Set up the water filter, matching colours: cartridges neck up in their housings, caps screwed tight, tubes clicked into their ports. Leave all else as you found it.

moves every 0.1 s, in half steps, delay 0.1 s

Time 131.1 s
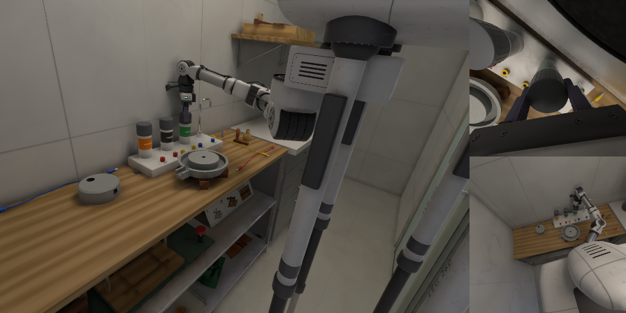C525 R449590536499600501484499599058e529549495

R498500502498620500500
R498500502498620500500e508440506
R498500502498620500500
R498500502498622500500e504462502
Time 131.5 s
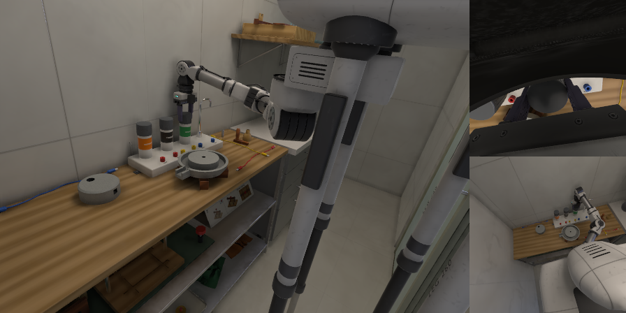C525 R449591535500600501569500572058e529543495

R498500502498620500500
R498500502498620500500e498500500
R498500502498620500500
R498500502498614500500e500500500
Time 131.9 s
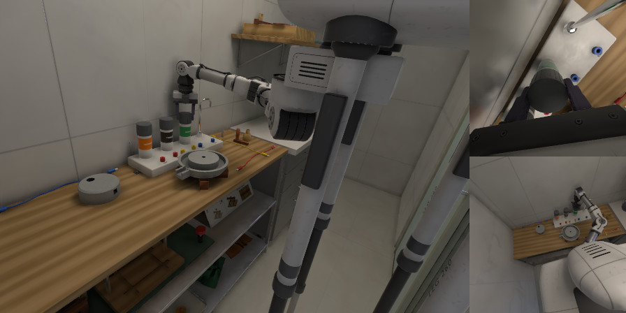C525 R448591535500600501600500498058e529544495

R500500502498574502500
R500500502498532502500
hold
hold
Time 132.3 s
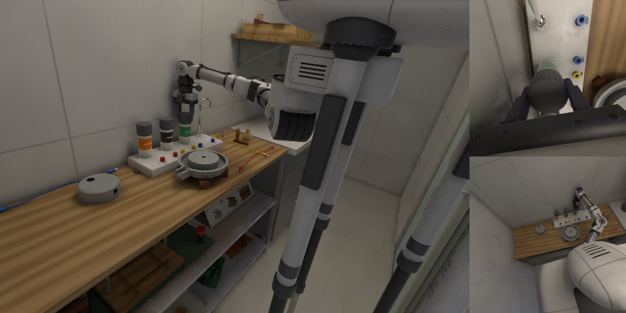C525 R448591535500600501590500457058e529544495

R500500502500502502511
R500500502500496502500
R500500502498458500500
R500500502500414502500
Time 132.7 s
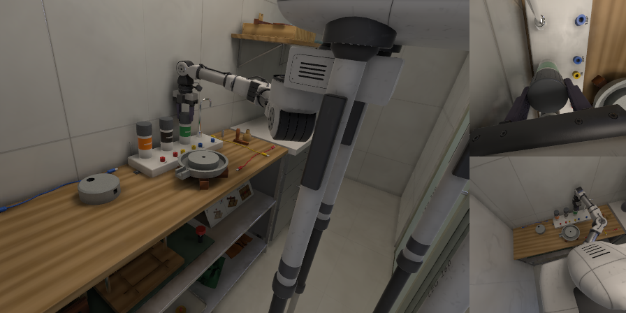C525 R448591535500600501594500465058e529544495

R500500502500386502500e502496502
R500500502500380500500
R500500500500380500500
R500500498500380500500
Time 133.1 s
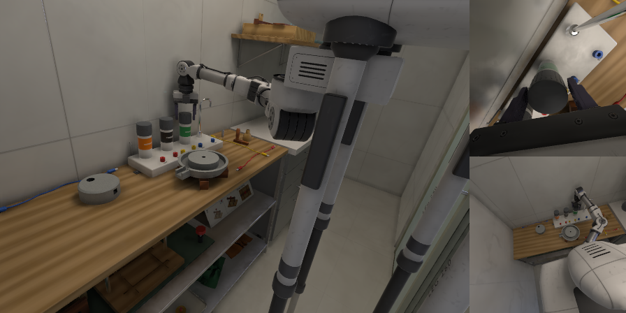C525 R448591536499600501594501534069e530543495

R500500500500380500500
R500500500500380500500
R500500500500380500500
R500500500502382500500
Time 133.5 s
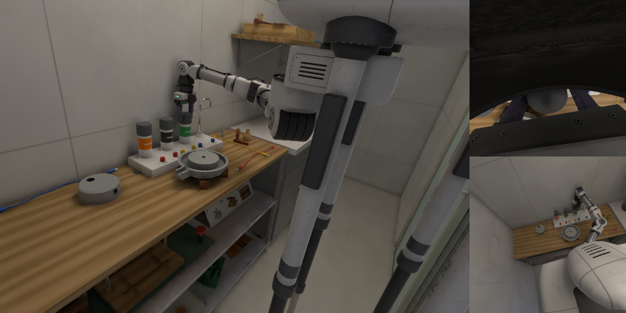C525 R448591536499600500538500593069e529545495

R500500500502382500500
R500500500500380500500
R500500500500380500500
R500500500502388500460
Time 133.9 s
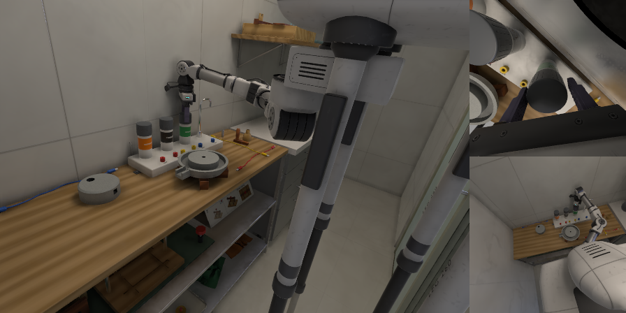C525 R448591536499600500448500585069e529546495

R500500500502428500460
R500500500500480500460
R500500500500544500500
R500500500500590500460
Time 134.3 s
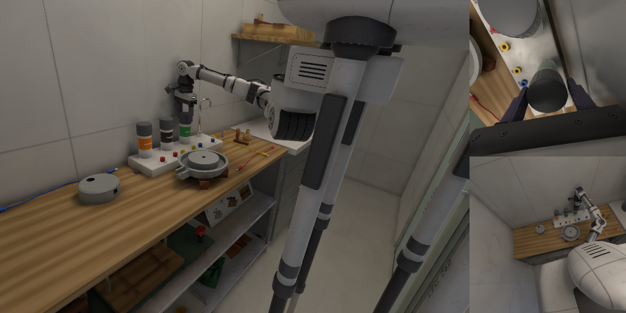C525 R448591536500600500427499568060e529546495

R498500500500614500490
R498500500500618500490
R498500502500618500490
R498500502500620500500e506454504
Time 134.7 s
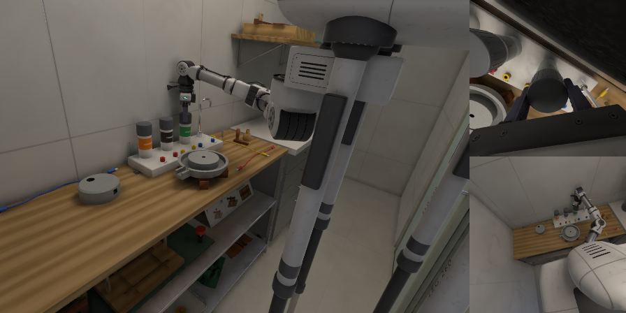C525 R449591536499600501495499600058e529549495

R498500502500620500500
R498500502498620500500e502470502
R498500502498620500500
R498500502498620500500e500498500
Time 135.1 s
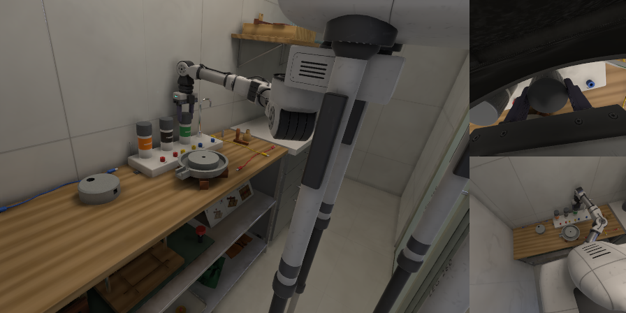C525 R449591535500600501570500572058e530543495

R498500502498618500500
R498500502498618500500
R498500502498620500500e498502500
R498500502498612500511
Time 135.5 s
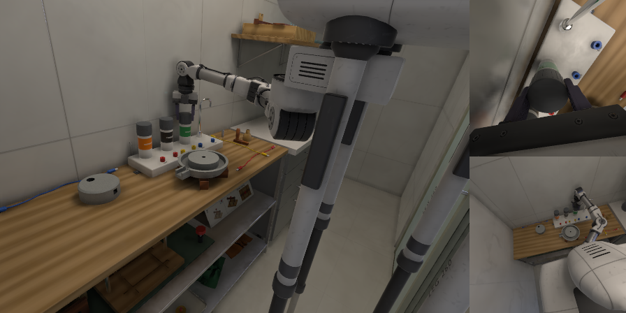C525 R448591535500600501600500498058e529544495

R500500502498576500500
R500500502500528502500
R500500502500464500500e502496500
R500500500500412500500
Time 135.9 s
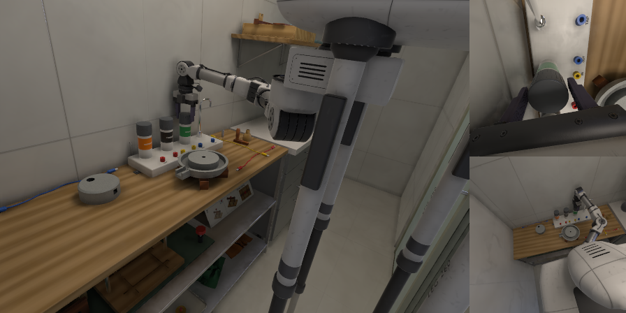C525 R448591536499600501594501465069e530544495

R500500500500386500500
R500502500500380500500e500496502
R500500500500380500500
R500498500500380500500e500492500
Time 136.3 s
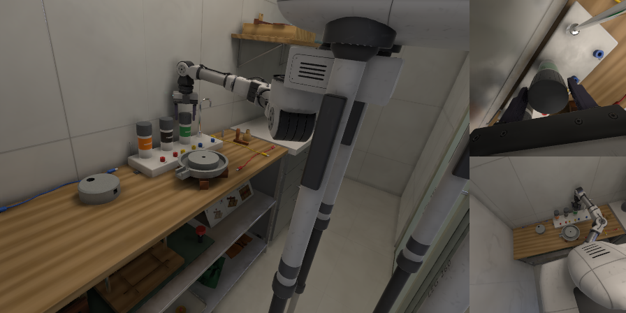C525 R448591536499600501594500534069e529544495

R500500500500380500500
R500500500500380500500
R500502500500380500500
R500500500500382500500
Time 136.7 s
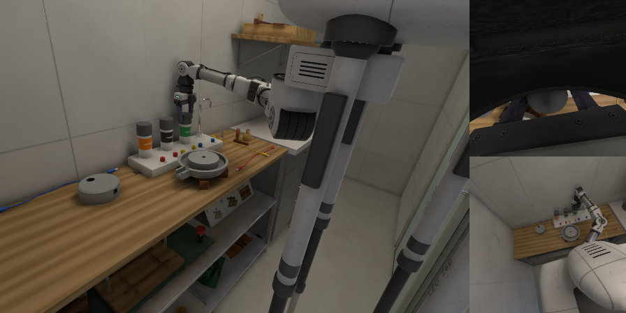C525 R448591536499600500538500593069e529543495

R500500500502382500500
R500500500502380500500
R500500500500380500500
R500500500500388500460
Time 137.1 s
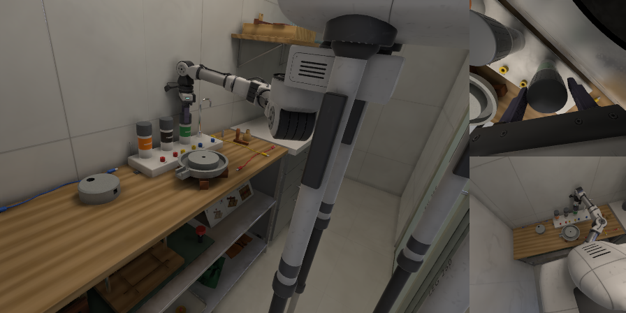C525 R448591536500600500448500585069e529545495

R500500500500428500460
R500500500500480500460
R500500500500544500500
R500500500500590500500
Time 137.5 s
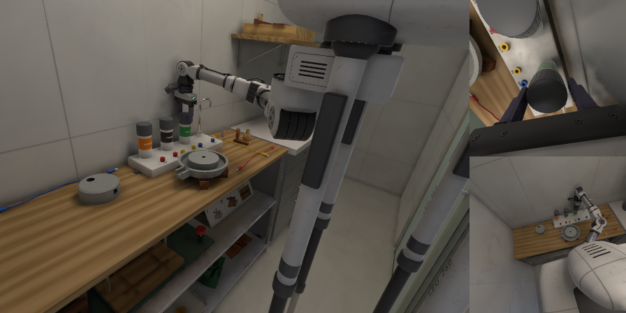C525 R448591536500600500427500568061e529545495

R498500502500614500460
R498500502500618500490
R498500502500618500490e506466502
R498500502500618500490
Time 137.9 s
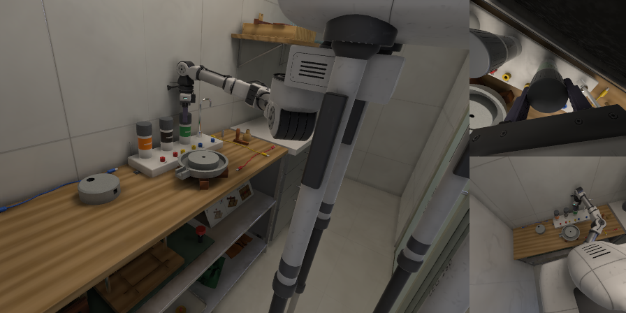C525 R448591535499600500505500600058e529546495

R498500502500620500500e502478502
R498500502500620500500
R498500502500620500500e500500500
R498500502500620500500
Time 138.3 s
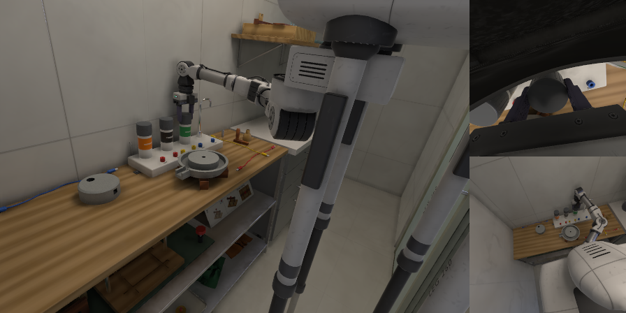C525 R448591535499600501577500564058e530544495

R498500502498620500500e498500500
R498500502498618500500
R500500502498618500500e498498502
R500500502498612500500
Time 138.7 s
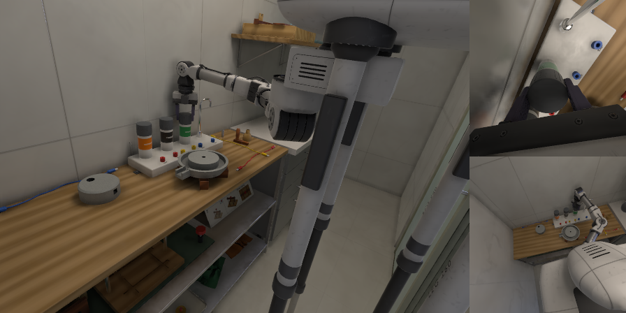C525 R448591535499600501600501498058e530544495

R500500502498574500500
R500500502498532500500
hold
hold
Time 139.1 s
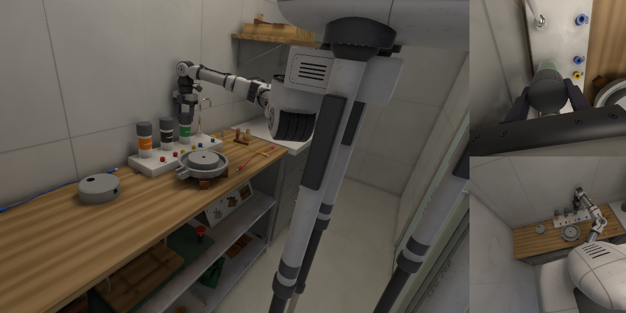C525 R448591535500600501590501456058e529544495

R500500500500500500500
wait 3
R500500502500502500511
R500500502498496500500
R500500502498456500500
R500500502500412500500
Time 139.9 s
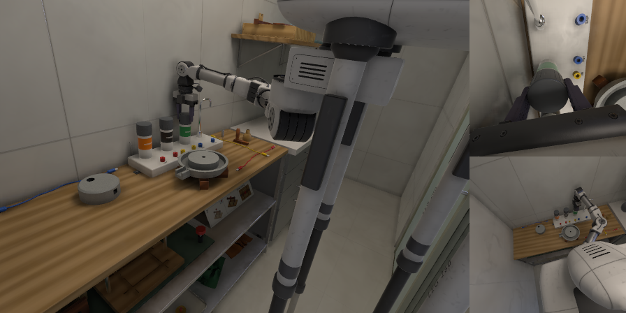C525 R448591535500600501591501459058e529544495

R500500502500386500500e500494502
R500500500500380500500
R500500500500380500500
R500500500500380500500
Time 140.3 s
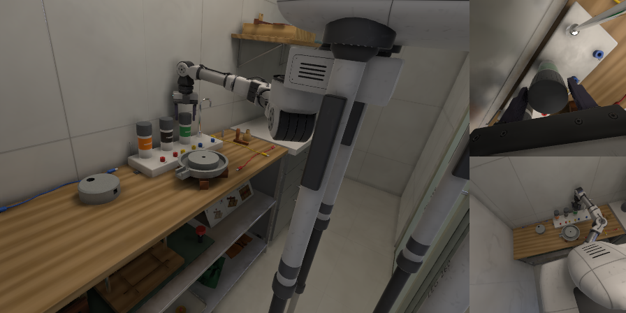C525 R448591536499600501590500544069e529544495

R500500500500380500500
R500500500500380500500e500490502
R500500500500380500500
R500500500500382500500e500490502
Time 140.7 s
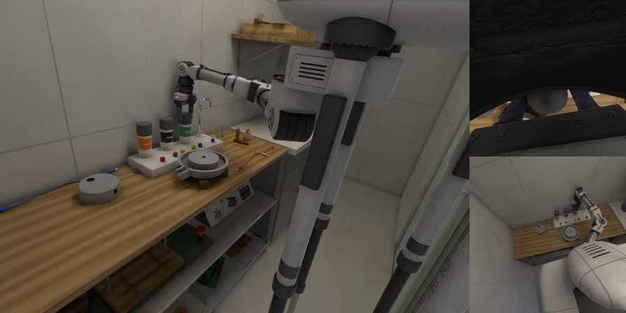C525 R448591536499600500538500593069e529544495

R500500500500382500500
R500500500502380500500
R500500500502380500500
R500500500500388500460
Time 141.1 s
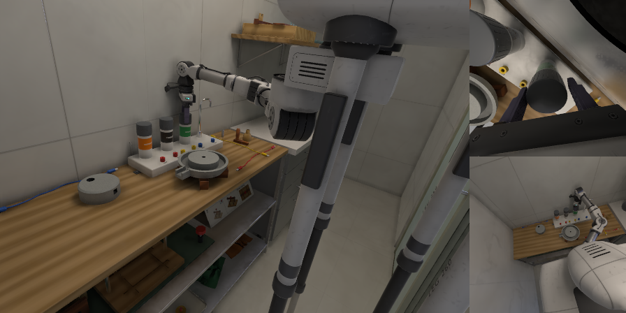C525 R448591536499600501448499585069e529544495

R500500500500428500460
R500500500500480500460
R500500500500544500460
R498500502500590500490
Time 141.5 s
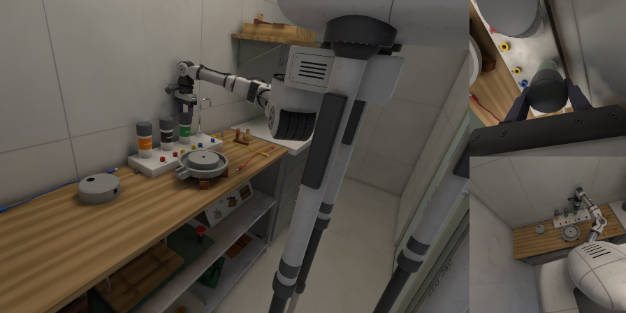C525 R448591536500600500427500568058e529544495

R498500502500614500490e504486502
R498500502500620500490
R498500502500620500500e500490502
R498500502500620500500
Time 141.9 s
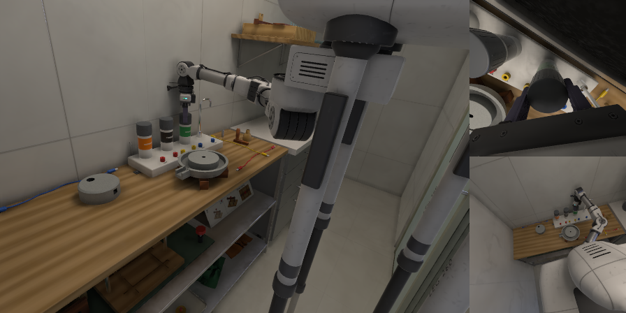C525 R449591535500600500504500600058e530543495

R498500502500620500500e500500500
R498500502500622500500
R498500502498622500500e498500500
R498500502498616500500
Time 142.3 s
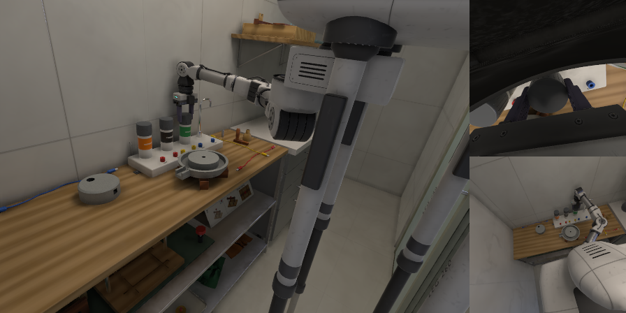C525 R448592535500600501569500572058e530544495

R498500502498590500500
R500500500500492500500e502500500
hold
hold
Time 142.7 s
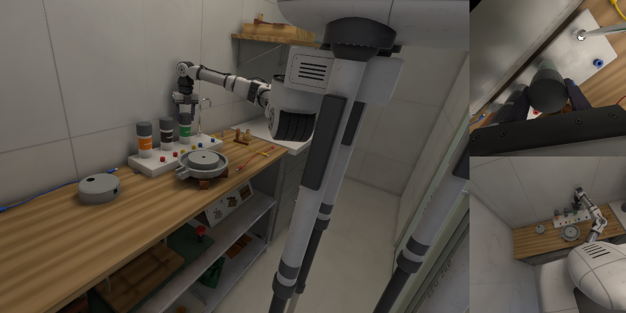C525 R448592535500600501587500549058e530544495

hold
hold
R500500500500526500500
R500500500500552500500
R500500500500560500500
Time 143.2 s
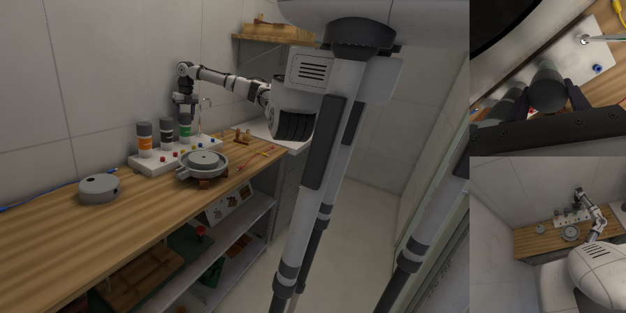C525 R448592535500600501591500543058e530544495

R500500500500552500500
R500500500500544500500
R500500502500542500500e500494500
R500500504500528500500
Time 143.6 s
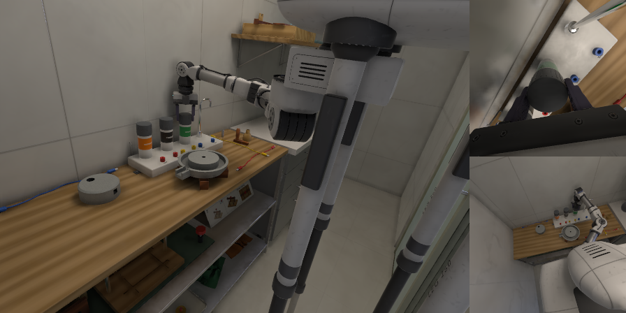C525 R449592535500600501598500518059e530545495

hold
hold
R500500500500526500500
R500500500500542500500
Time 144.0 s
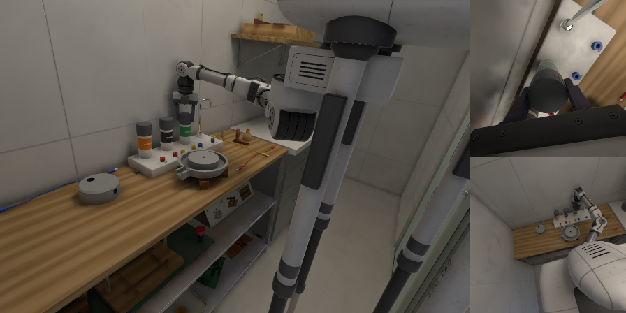C525 R448592535500600501600500509058e530544495

R500500500500544500500
R500502500500534500500
R500502500500528500500
hold
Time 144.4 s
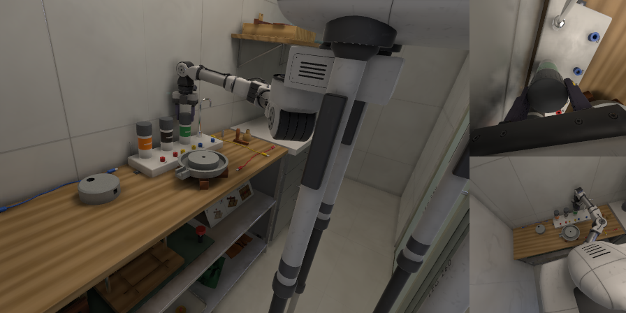C525 R448592535500600501599500489059e529545495

hold
R500502504500512500515
hold
hold
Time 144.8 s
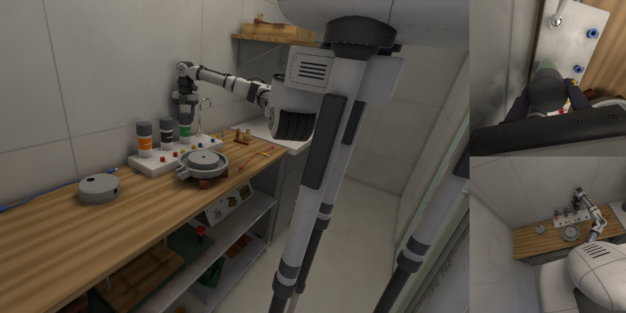C525 R448592535500600501599500486058e529545495

hold
R498496498
R500476498
R504458500500504502460
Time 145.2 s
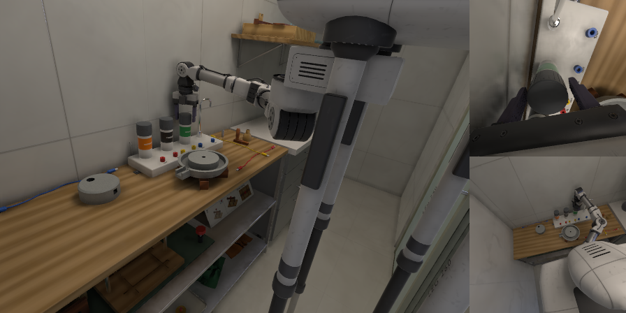C525 R449592536500600501598500482073e529545495

R530450501502520506460
R562456503506536512460
R588480508508552518500e626504506
R614502514508564520460
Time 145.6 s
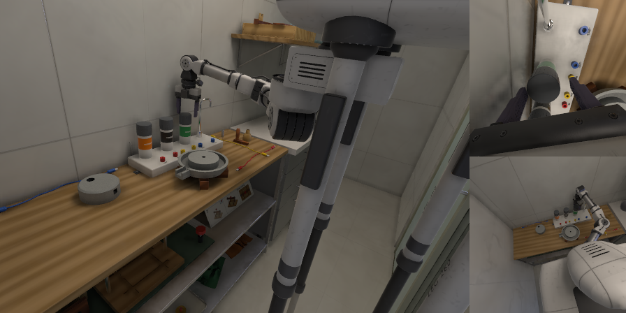C525 R455583536493600505594508466062e544544496

R600530518506568524473
R586548524505570528500e620558474
R577552535501570530500e601562468
R571552543499570534500e585566464
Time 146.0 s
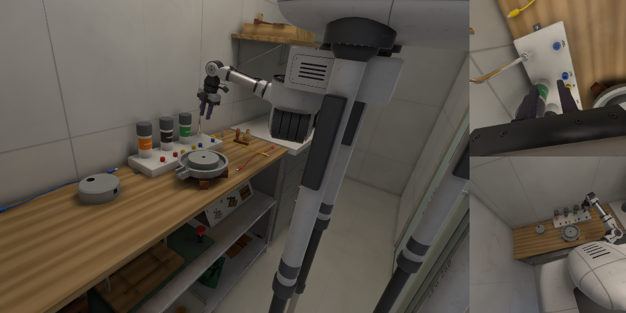C525 R473588540482597514570523432033e564551493

R559552553497570536500e565572463
R549554559495568538500e549572463
R537552567493566540500e529572467
R527552574491566540500e513570472
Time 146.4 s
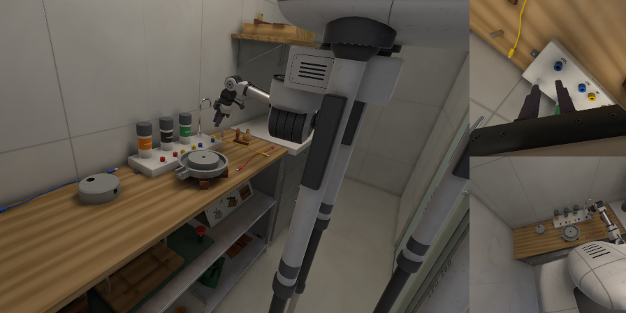C525 R485598550467591524523533408028e578565486

R515552582489564542500e494566478
R506552588487562544500e480560484
R494552596485558546500e462554493
R488550596485554546500e450544501
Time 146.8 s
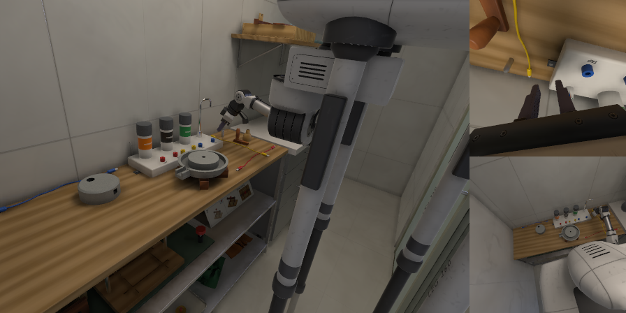C525 R489610568453580536466521408028e576580481

R484540584487546538500
R483530566491534530500
R489516538494518518500
R494506514
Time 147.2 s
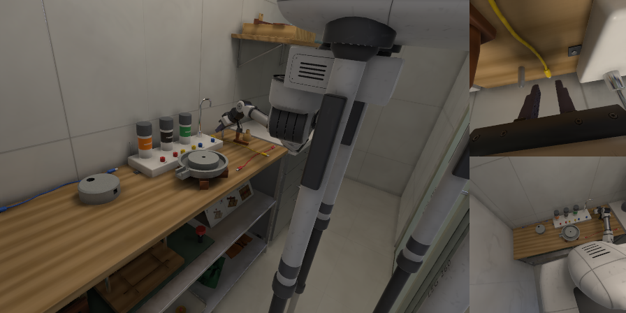C525 R486617584445571544438500421028e567585482

hold
hold
hold
hold
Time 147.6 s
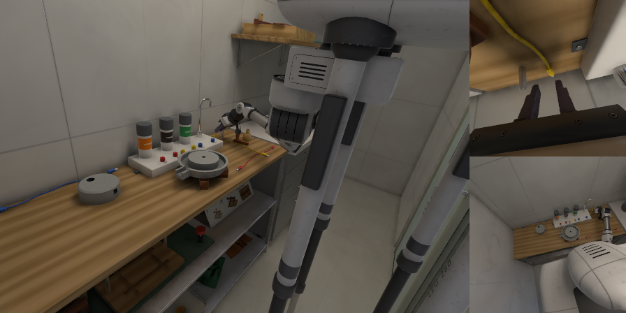C525 R486617585444571544438499422028e567585482

hold
R498498500
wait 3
R488512506
R476524510
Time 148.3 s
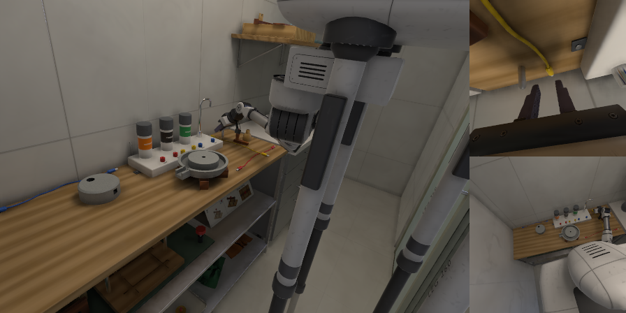C525 R486617585444571544438499422028e566585483

R464538515500500498500
R464544515
R474546510
R488542504e484506500
